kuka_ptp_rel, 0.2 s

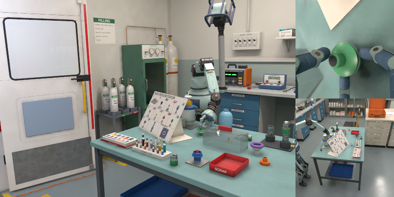R joints -42 69 65 -84 31 -68, 627 423 819, 71 0 -71, -71 -1 -71, 50, tips 0 -33 147, 29 16 147, -28 16 147. Torso joints 311. Base. Camera 2092 1289 1342, -72 -67 -18, -67 74 -3

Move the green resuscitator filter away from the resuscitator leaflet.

PTP_REL {A1 -0.01, A2 -0.07, A3 0.13, A4 -0.12, A5 0.00, A6 0.14}
GRIP(62.9)
SET_thumb({thumb_x 0.0, thumb_y -6.8, thumb_z 0.2})
SET_index({index_x 5.6, index_y 2.8, index_z 0.2})
SET_middle({middle_x -6.4, middle_y 3.8, middle_z 0.1})
